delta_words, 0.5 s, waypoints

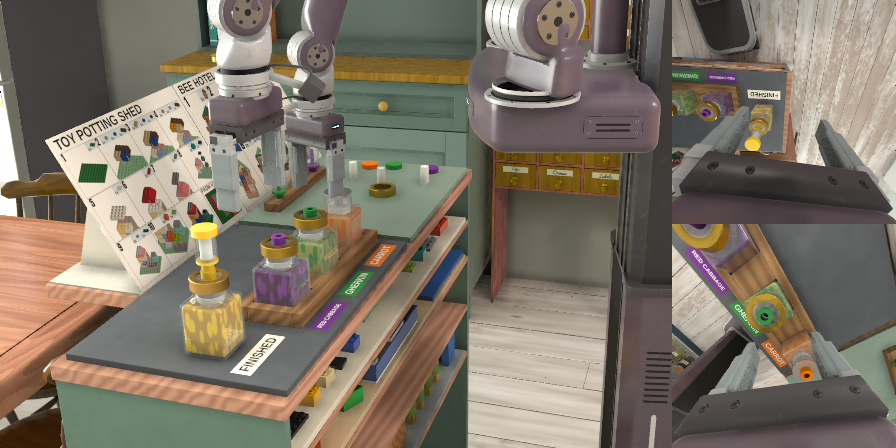R -53 507 1515, 0 100 0, -73 0 68, 74. L -122 380 1128, -1 100 0, -48 0 -88, 94. Base. Camera 1534, -2 36 93, 100 4 0

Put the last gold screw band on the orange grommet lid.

R right 55 down 7 away 167 ccw 34 L right 0 B500500500
